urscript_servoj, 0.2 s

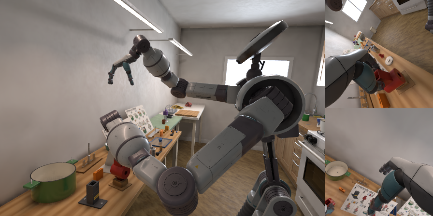R joints 101 19 -53 88 51 -106 51, 777 -7 1401, 0 1 -100, 100 0 0, 119, tips 21 -14 152, 30 130 154, 6 130 155. L joints 57 41 -38 98 87 -79 -73, 688 157 1021, 32 -9 -94, 26 96 0, 30, tips 22 -30 153, 30 -80 155, 6 -81 154. Torso joints 544. Base. Camera 217 1044 1453, 27 -95 -17, -96 -28 4
servoj([1.7586, 0.3399, -0.9260, 1.5334, 0.8958, -1.8496, 0.8842]) # right
rq_move(0) # right
set_thumb([0.021, -0.014, 0.152]) # right
set_index([0.030, 0.130, 0.154]) # right
set_middle([0.006, 0.130, 0.155]) # right
servoj([0.9958, 0.7153, -0.6716, 1.7168, 1.5118, -1.3849, -1.2762]) # left
rq_move(191) # left
set_thumb([0.022, -0.030, 0.153]) # left
set_index([0.030, -0.080, 0.155]) # left
set_middle([0.006, -0.081, 0.154]) # left
set_torso([0.544])
set_base([0.000, 0.000, 0.0000])

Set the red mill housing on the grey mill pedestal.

servoj([1.7567, 0.3407, -0.9262, 1.5345, 0.8959, -1.8492, 0.8845]) # right
servoj([1.0239, 0.7170, -0.6638, 1.7284, 1.5260, -1.4105, -1.2497]) # left
rq_move(222) # left
set_thumb([0.024, -0.060, 0.144]) # left
set_index([0.029, -0.060, 0.148]) # left
set_middle([0.006, -0.072, 0.151]) # left
set_base([0.000, 0.000, 0.0001])
